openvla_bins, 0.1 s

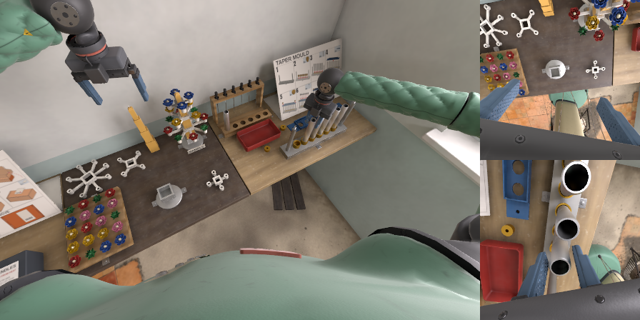R 311 -160 884, 0 52 85, 77 54 -33, 35. L -311 -165 540, 0 52 85, 99 -10 6, 110. Base. Camera 840, 0 -52 -85

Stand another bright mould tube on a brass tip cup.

128 128 128 128 128 128 93 128 128 128 128 128 128 255 128 128 128
